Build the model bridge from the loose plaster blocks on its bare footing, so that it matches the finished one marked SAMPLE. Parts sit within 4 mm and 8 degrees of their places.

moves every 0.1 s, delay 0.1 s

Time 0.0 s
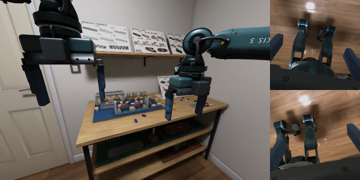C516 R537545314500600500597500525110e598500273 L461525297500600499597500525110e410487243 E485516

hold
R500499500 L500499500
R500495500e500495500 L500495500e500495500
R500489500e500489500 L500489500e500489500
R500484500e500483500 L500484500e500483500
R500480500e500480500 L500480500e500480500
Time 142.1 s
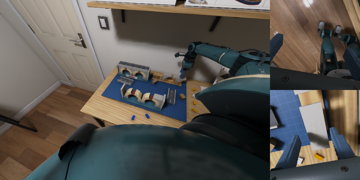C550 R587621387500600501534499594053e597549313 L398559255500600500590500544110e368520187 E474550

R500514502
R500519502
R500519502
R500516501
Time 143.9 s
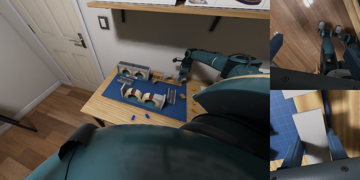C550 R587632388500600501534499594040e593553315 L398559255500600500590500544110e368520187 E474550

R490466493
R479460487
R466463479
R455470473
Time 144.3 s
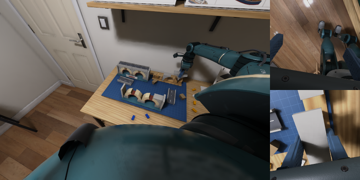C550 R583619385500600501534499594040e598549312 L398559255500600500590500544110e368520187 E474550

R449477470
R447481469e503493498
R446485469e499495502
R445489468
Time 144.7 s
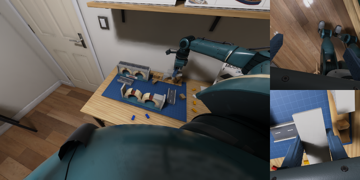C550 R559607371500600502534498594040e602544308 L398559255500600499590500544110e368520187 E474550

R444492468
R444494468
R444498468
R444503468
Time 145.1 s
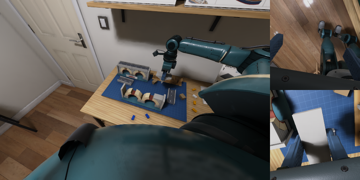C550 R539604359499600502534499594040e599545312 L398558255500600499590500544110e368520187 E474550

R445509469500500500500
R448515470e471512520
R458522476e473512516
R470526483
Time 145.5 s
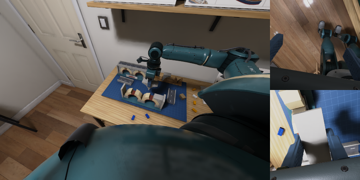C550 R515608346499600501534499594040e587551320 L398558255500600500590500544110e368520187 E474550

R484526491
R494520497
R498510499
R500503500
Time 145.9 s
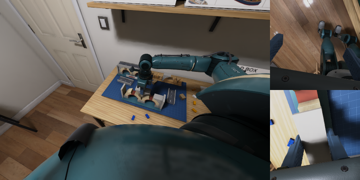C550 R507618341499600501534499594040e581556323 L398559255500600500590500544110e368520187 E474550

hold
hold
hold
R500506500
R499512501500500501500
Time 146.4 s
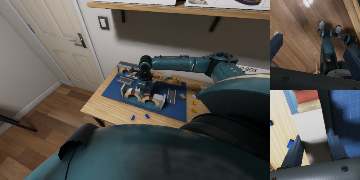C550 R507620341499600501534499594040e581557323 L398559255500600500590500544110e368520187 E474550

R499513500
R500511500
R500508500
R500505500
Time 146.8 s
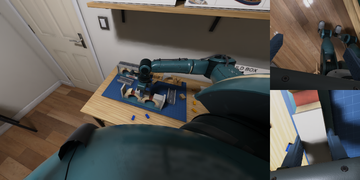C550 R506625341498600501534500594040e580558323 L398559255500600500590500544110e368520187 E474550

hold
hold
hold
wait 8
R499500500500500500513
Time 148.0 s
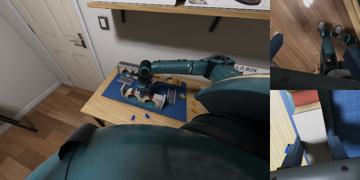C550 R506626341498600501534500594040e580559323 L398559255500600500590500544110e368520187 E474550

hold
R500500500
hold
R501499500
R500491500
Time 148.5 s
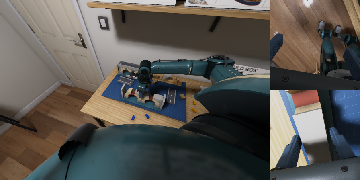C550 R506626341498600501534500594053e580559323 L398559255500600500590500544110e368520187 E474550

R500480500
R502467501
R506458505
R515459515
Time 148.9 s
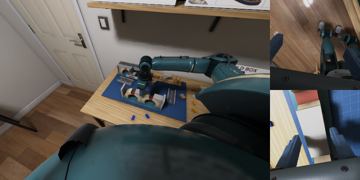C550 R507618342498600501534500594053e581556323 L398559255500600500590500544110e368520187 E474550

R525466525
R534480534
R538493539e516490491
R540500541e512491493
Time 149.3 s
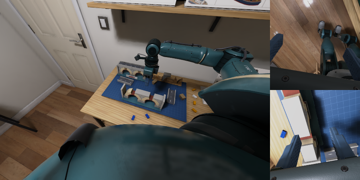C550 R516604351498600501534499594053e587550321 L398559255500600500590500544110e368520187 E474550

R540500542
R541500542
R541501542
R540504541
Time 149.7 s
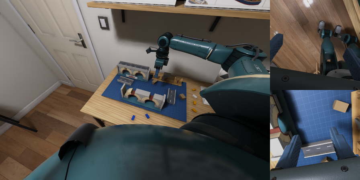C550 R536603372498600501534500594053e591547318 L398559255500600500590500544110e368520187 E474550

R539507541
R538514540
R536520538
R528526531
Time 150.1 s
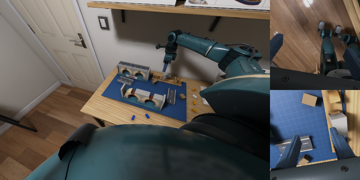C550 R551606387498600501534500594053e588548320 L398559255500600500590500544110e368520187 E474550

R519530522
R509528512
R503521505
R500512501
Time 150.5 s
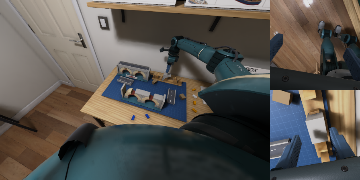C550 R560618397499600501534500594053e581553324 L398559255500600500590500544110e368520187 E474550

hold
hold
hold
R500508500
